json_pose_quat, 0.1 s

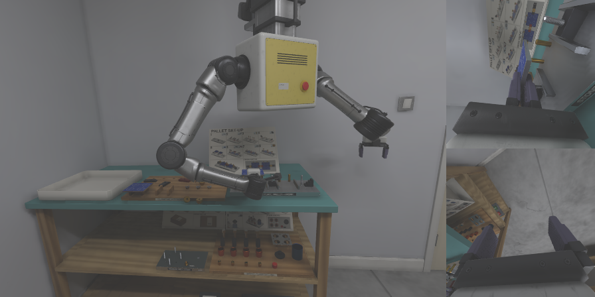R -119 -560 937, 1 0 -100, -76 -65 -1, 94. L 36 104 914, 84 -55 -6, -5 3 -100, 6. Base. Camera -714 638 1228, 87 -45 -20, -47 -88 -4
{"right": {"position": [-0.119, -0.560, 0.937], "rotation": [0.002, -0.908, 0.419, -0.002], "gripper": 0.094}, "left": {"position": [0.036, 0.104, 0.914], "rotation": [0.327, -0.345, 0.640, -0.603], "gripper": 0.006}, "base": [0.000, 0.000, 0.000]}

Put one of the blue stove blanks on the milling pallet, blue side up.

{"right": {"rotation": [0.003, -0.907, 0.420, -0.001]}, "left": {"position": [0.028, 0.087, 0.898], "rotation": [0.327, -0.344, 0.640, -0.604], "gripper": 0.000}}
